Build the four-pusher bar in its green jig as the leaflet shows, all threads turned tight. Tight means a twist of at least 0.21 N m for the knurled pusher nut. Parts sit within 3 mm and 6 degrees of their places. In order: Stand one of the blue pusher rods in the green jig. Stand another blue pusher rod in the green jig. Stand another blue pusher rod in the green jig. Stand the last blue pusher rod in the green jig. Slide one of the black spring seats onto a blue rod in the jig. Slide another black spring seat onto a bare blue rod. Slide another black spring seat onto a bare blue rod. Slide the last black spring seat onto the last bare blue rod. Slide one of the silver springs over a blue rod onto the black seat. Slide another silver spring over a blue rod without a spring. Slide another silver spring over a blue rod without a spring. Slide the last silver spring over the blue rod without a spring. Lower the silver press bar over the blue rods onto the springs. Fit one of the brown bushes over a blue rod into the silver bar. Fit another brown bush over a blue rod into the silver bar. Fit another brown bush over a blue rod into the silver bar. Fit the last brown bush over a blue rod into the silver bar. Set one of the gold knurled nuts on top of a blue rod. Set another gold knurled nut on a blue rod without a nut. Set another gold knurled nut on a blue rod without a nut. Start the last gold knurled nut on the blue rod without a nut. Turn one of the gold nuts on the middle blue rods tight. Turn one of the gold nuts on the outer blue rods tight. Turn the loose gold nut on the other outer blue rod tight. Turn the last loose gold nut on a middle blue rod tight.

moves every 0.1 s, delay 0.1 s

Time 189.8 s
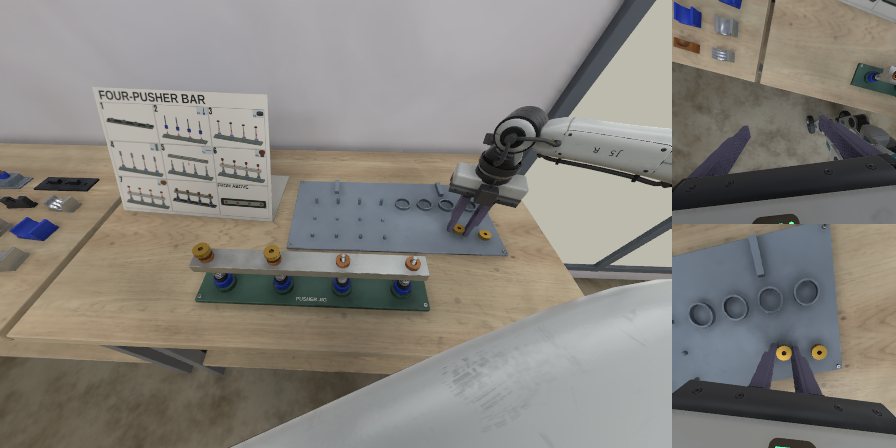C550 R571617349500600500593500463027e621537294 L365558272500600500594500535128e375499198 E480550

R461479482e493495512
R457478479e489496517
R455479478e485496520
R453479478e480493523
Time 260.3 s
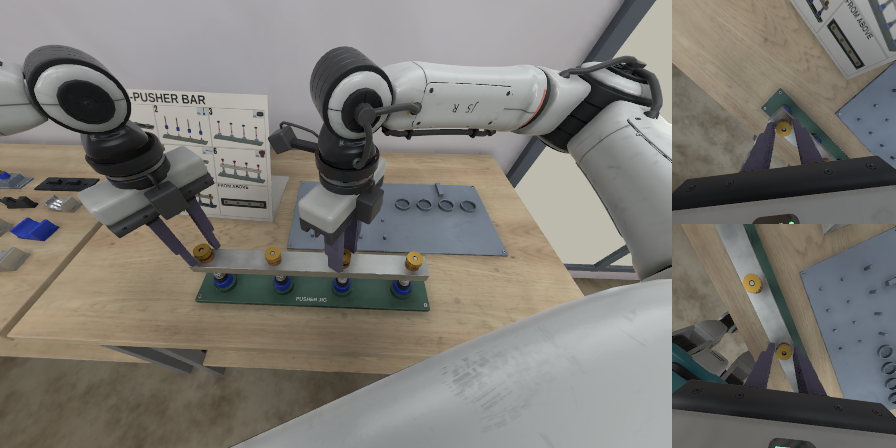C550 R499589311500600500555500583027e572533328 L438589313500600500562500578027e388509258 E480550

hold
hold
R500501500500512500500 L500500500500512500500
R500501500500534500500 L500501500500534500500e498504500
R500502500500549500500 L500501500500549500500
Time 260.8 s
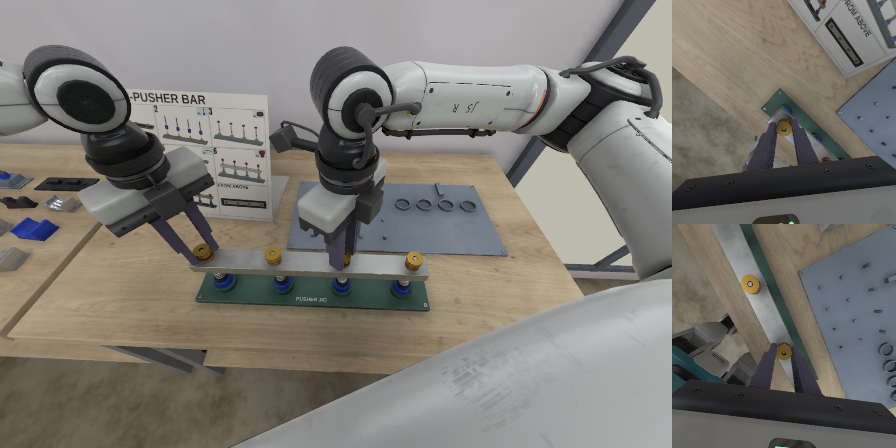C550 R499589311500600500567500575027e572532328 L438589313500600500573500569027e387510258 E480550

R500502500500553500500e500495500 L500501500500553500500e498507501
R500502500500553500500 L500501500500553500500
R500502500500553500500 L500501500500553500500
R500502500500553500500 L499501500500553500500e499506501
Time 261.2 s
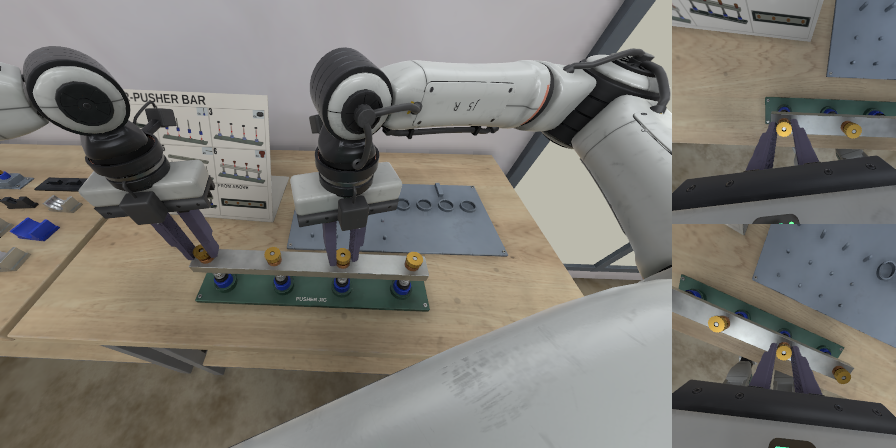C550 R499590311500600500600500504027e572531328 L438590313500600501600500496027e386514259 E480550

R500502500500553500500 L499501500500553501500
R500502500500554500500 L499501500500553501500
R500502500500554500500e501494499 L499501500500554501500e499507502
R500502500500553500500 L499501500500554501500
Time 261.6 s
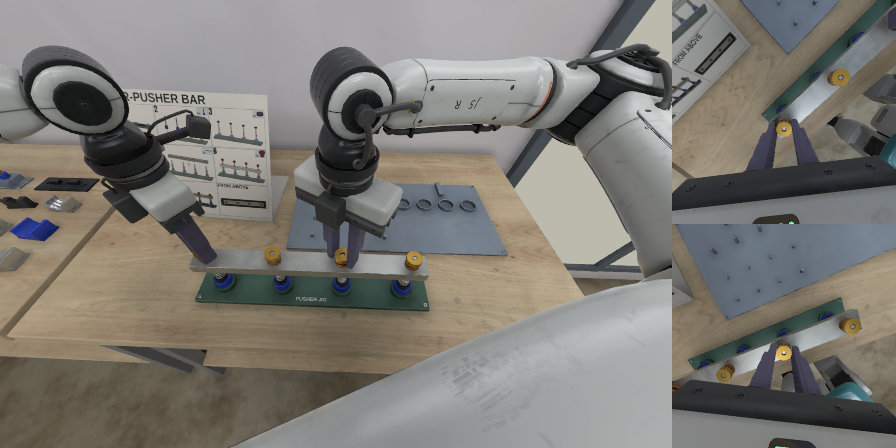C550 R499589311500600500571500430027e572529328 L438589313500600500565500424027e385516259 E480550

R500502500500553500500 L499501500500553501500e500503501
R500502500499554500500 L499501501500553501500
R500502500499554500500 L499501501500553501500
R499502500500553500500 L499501501500553500500e499506501
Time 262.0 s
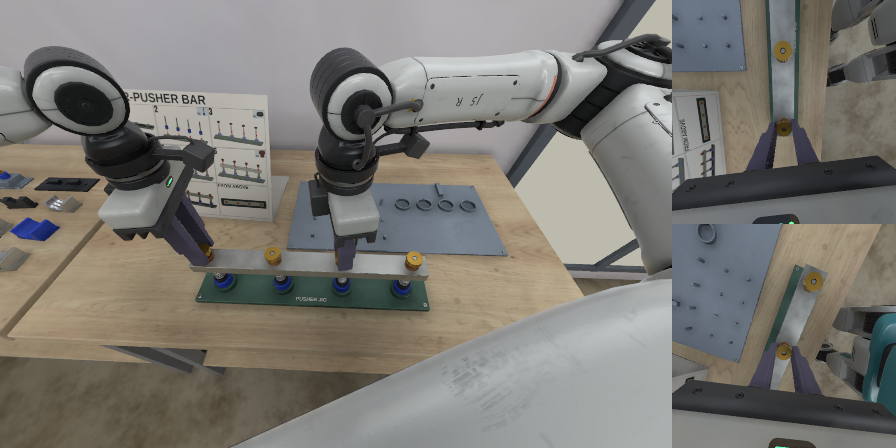C550 R499590311500600500498500400027e572527328 L438590313500600500490500401027e385519260 E480550

R499502500500553500500 L499501501500554500500
R500502500500553500500e501494499 L499501501500554500500e499504500
R500502500500554500500 L499501501500553500500
R499502500500554500500 L499501501500553500500
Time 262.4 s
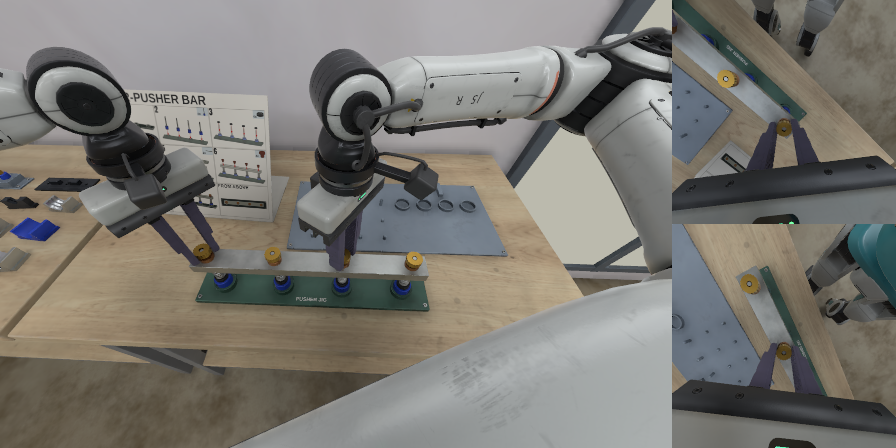C550 R499590311500600500426500432027e572525327 L438590313500600500421500439027e384521260 E480550

R499502500500553500500 L499501501500553500500e499503500
R500502500500553500500 L499501501501553501500
R500502500500553500500 L499501501501554501500
R500502500500541500500 L499501500500542500500
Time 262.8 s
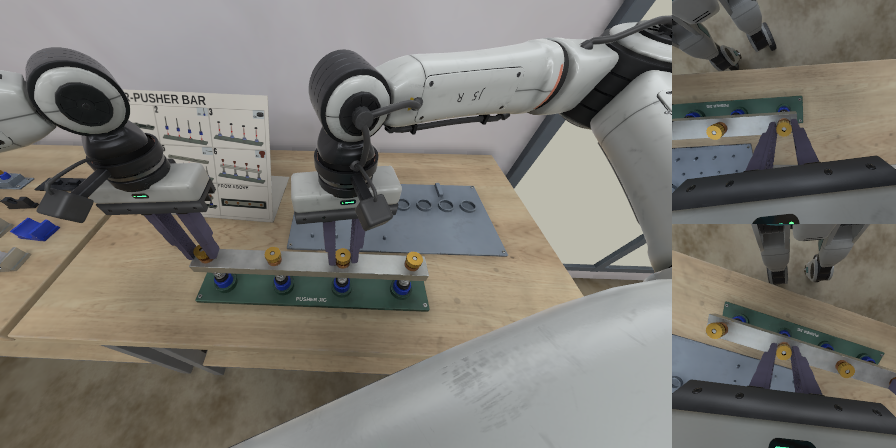C550 R499590311500600500400500507027e572524327 L438590313500600500401500516027e384523260 E480550

R500502500500520500500 L499501501500519500500
L500501501500505501500
hold
hold
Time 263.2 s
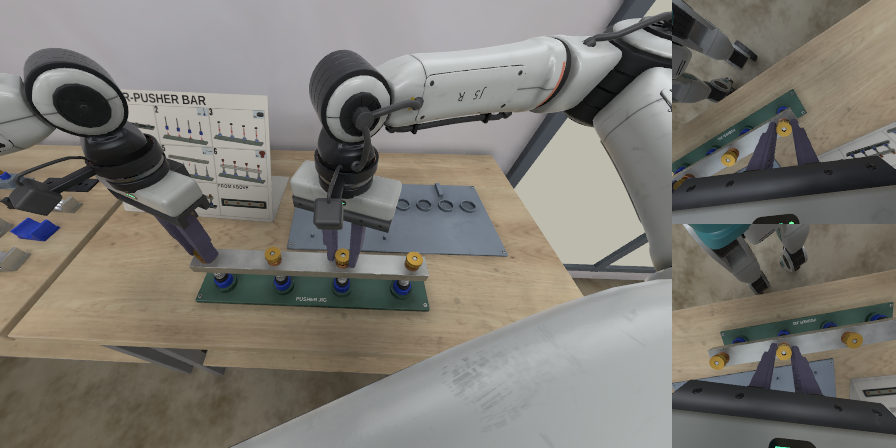C550 R499590311500600500406500534027e572523327 L438590313500600500410500543027e384524260 E480550

R500501501500500500510 L500501501500499500510
R500500501500496500508 L500500501500495500508
R500500501500477500500e501499499 L500500500500477500500e501494500
R500500500500457500500 L500500500500457501500
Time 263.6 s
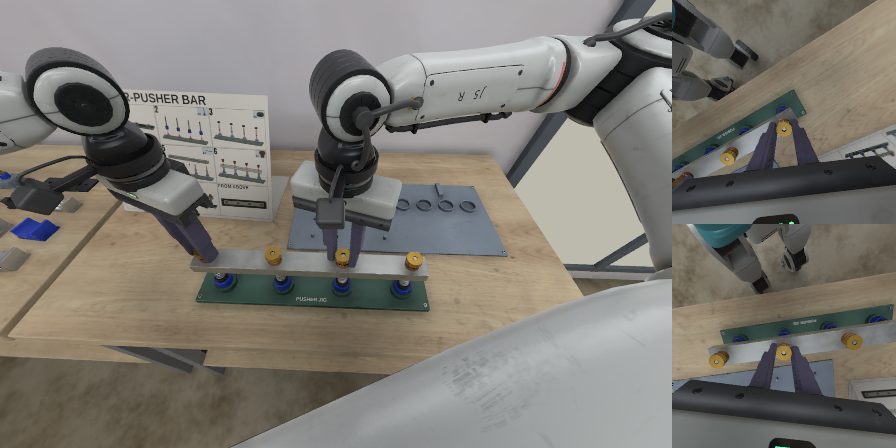C550 R499590311500600500402500520035e573523327 L438590313500600500404500528037e384523260 E480550

R500500500500448500500 L500500500500449500500
R500500500500446500500 L500500500500447500500e500495499
R500500500500447500500 L500500500500446500500
R500500500499447500500 L500500500500447500500
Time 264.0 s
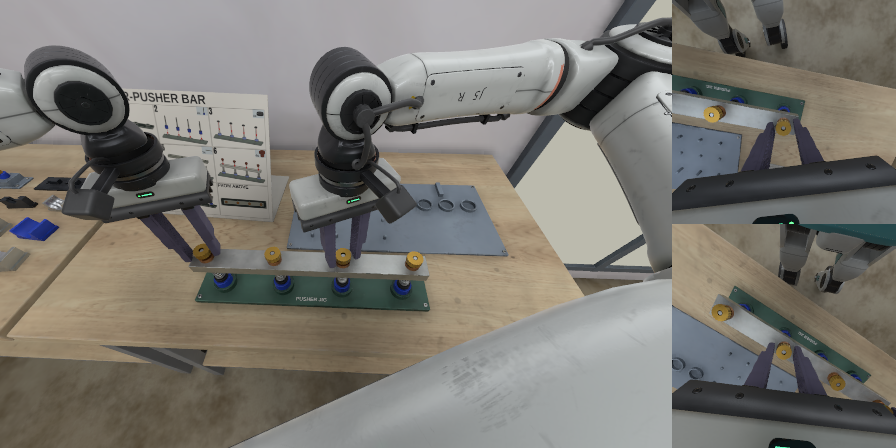C550 R499590311500600500417500444035e573525327 L438590313500600500413500451035e385521260 E480550

R500501500499446500500e500503500 L500500500500447500500e500495499
R500501500500446500500 L500500500500447500500
R500500499500447500500 L500500500500447500500e501492499
R500500500500447500500 L500500500500447500500
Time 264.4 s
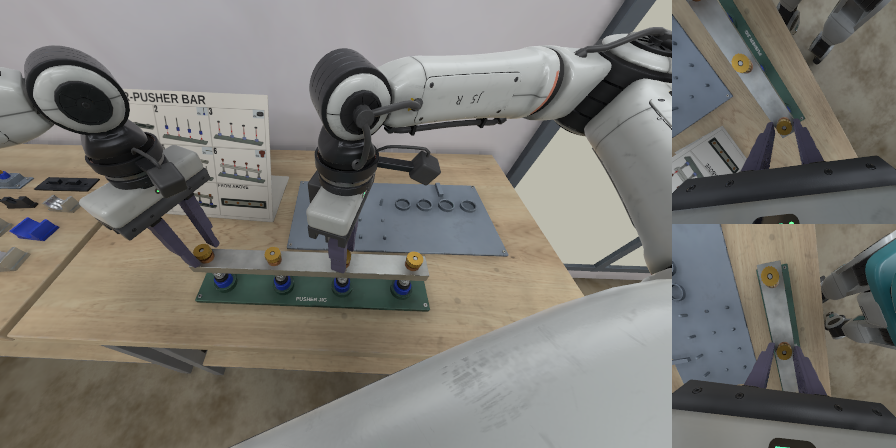C550 R499590311500600500484500401035e572527327 L438590313500600500476500403035e385519259 E480550

R500500501500447501500 L500499500500446500500
R500500500500447500500 L500500499500446500500e501494499
R500500500500446500500 L500500500500447500500
R500500500500446500500 L500500500500447500500
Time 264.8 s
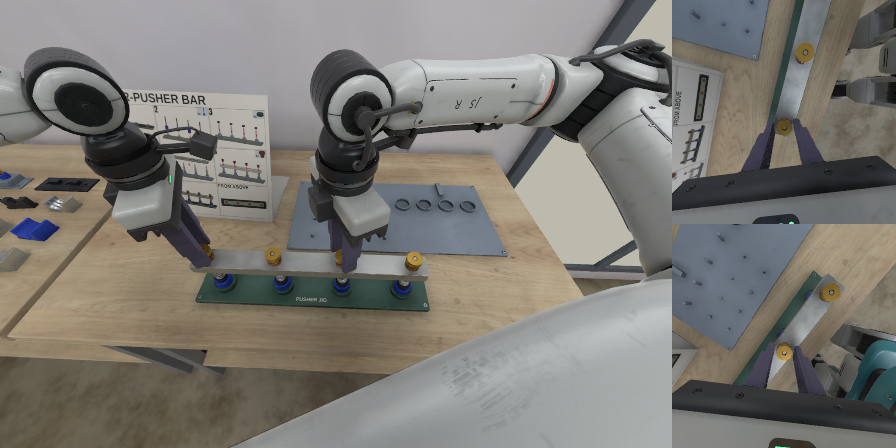C550 R499590311500600500561500421035e572529328 L438590313500600500554500416035e385516259 E480550

R500500500500447500500 L500501500500447500500e502493499
R500500500500447500500e499501500 L501500500500447500500
R500500500500447500500 L500499500500447500500
R500500500500447500500 L500500500500447500500
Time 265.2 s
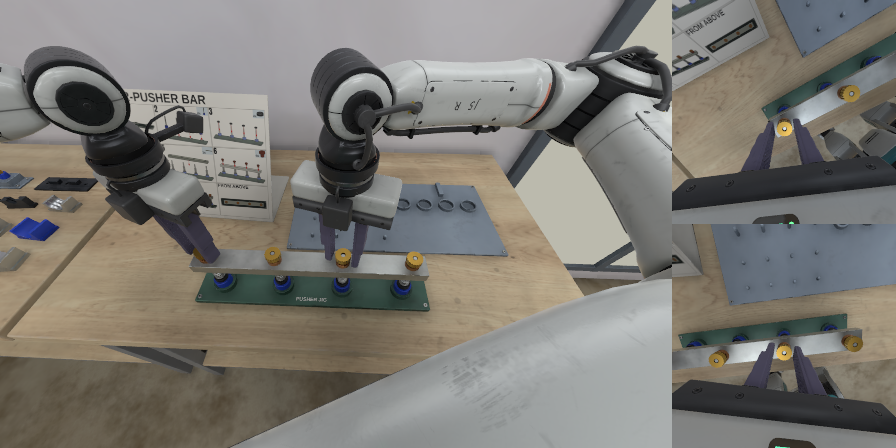C550 R499590311500600500599500490035e572531328 L438590313500600500598500481035e386513259 E480550

R500501500500446500500 L500501500500446500500e502493499
R500500500500446500500 L500500500500446500500
R500500500500447500500 L500500500500447500500
R500500500500451500500 L500500500501451499500e503491498
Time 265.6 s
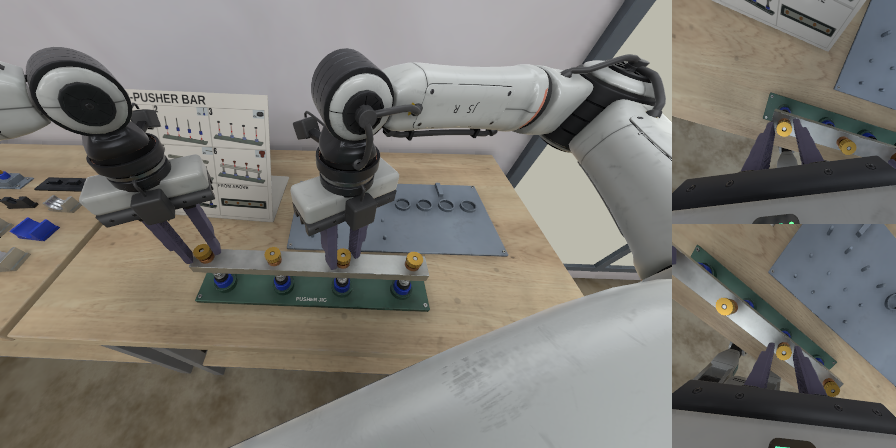C550 R499590311500600500575500566035e572533328 L438590313500600500581500559035e387511259 E480550

R500500500500469500500 L500500500500469500500
L500499500500489500500
hold
hold
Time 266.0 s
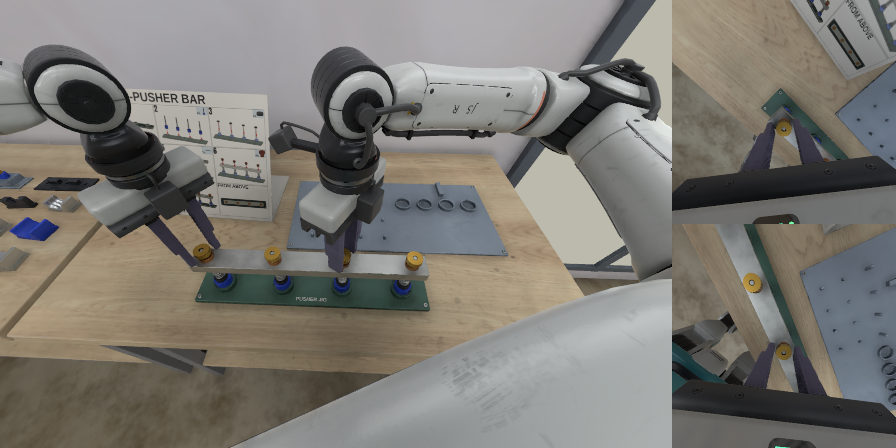C550 R499589311500600500555500584035e572533328 L438589313500600500562500579035e388508258 E480550

R500500500500500500478 L500500500500501500478
R500500500
hold
hold
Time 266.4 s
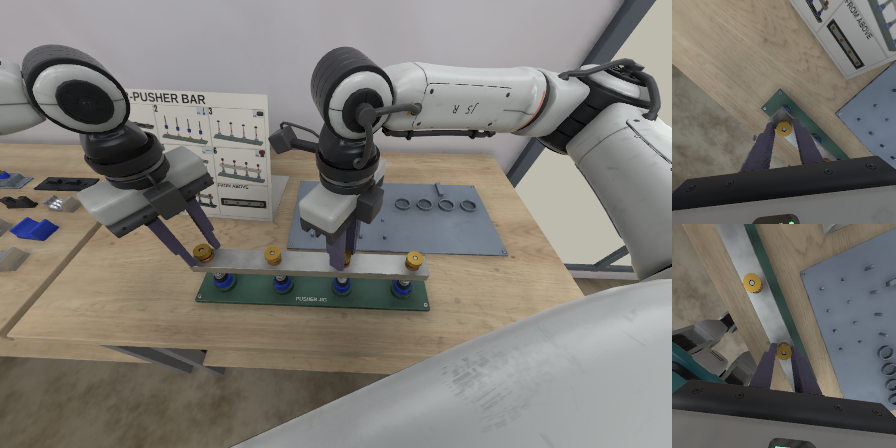C550 R499590311500600500555500584027e572533328 L438589313500600500562500578032e388508258 E480550

hold
hold
R500500500500504500500 L500500500500504500500
R500501500500523500500e501496500 L500501500500522500500
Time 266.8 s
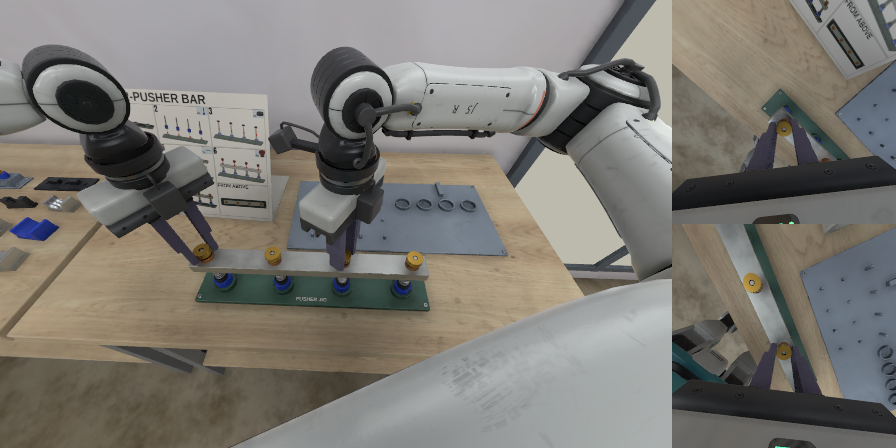C550 R499590311500600500557500582027e572533328 L438589313500600500564500577027e388508258 E480550

R500501500500542500500 L500502500500542500500
R500502500500551500500 L500502500500552500500
R500502500500553499500e499496499 L500502500499553500500
R500501500500554499500 L500502500499553500500e499511500
